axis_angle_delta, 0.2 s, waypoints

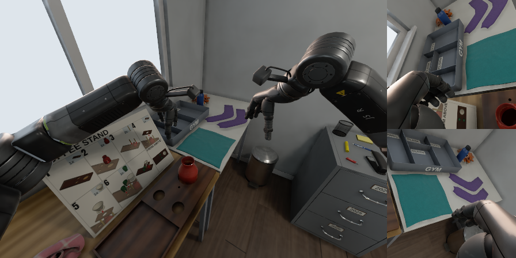R 473 -268 1114, 0 0 -100, 100 0 0, 96, tips 15 -12 123, 21 106 124, 4 106 125, -13 107 122, -28 104 102. L 564 -1 1062, 0 0 -100, -97 23 0, 66, tips 15 -6 125, 21 -87 125, 4 -87 125, -12 -87 122, -28 -89 109. Base. Camera 128 -15 1349, 82 -13 -56, -14 -99 1

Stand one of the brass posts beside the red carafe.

right position: 0.0 0.0 0.0; rotation: -0.73 -0.66 -0.18 0.2
left position: 0.6 4.0 3.0; rotation: 0.01 0.01 -1.00 5.5; gripper: 6.6; thumb: 0.0 0.0 0.0; index: 0.0 0.0 0.0; ring: 0.0 0.0 0.0
base: 0.0 0.0 0.0
